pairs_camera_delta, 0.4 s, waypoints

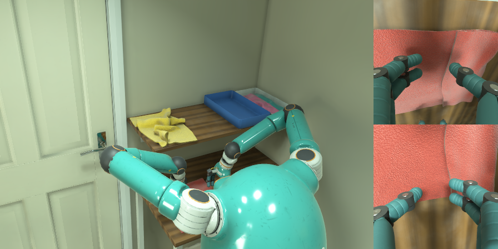R 126 293 1595, -29 78 55, -46 -62 64, 38, tips 0 -28 145, 12 26 146, -12 27 146. L -41 330 1512, -2 73 68, -45 -62 64, 38, tips 0 28 146, 12 -27 147, -12 -27 147. Base. Camera 1069, 4 -89 -46

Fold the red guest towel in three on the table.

R: position x=+42 y=+61 z=-45 rotation rx=-7.7 ry=+9.1 rz=-11.1 grip=+1 thumb thumb_x=+0 thumb_y=+0 thumb_z=+0 index index_x=+0 index_y=+0 index_z=+0 middle middle_x=+0 middle_y=+0 middle_z=+0 | L: position x=+29 y=+61 z=-45 rotation rx=-15.2 ry=-2.5 rz=-0.5 grip=+1 thumb thumb_x=+0 thumb_y=+1 thumb_z=-1 index index_x=+0 index_y=+0 index_z=+0 middle middle_x=+0 middle_y=+0 middle_z=+0
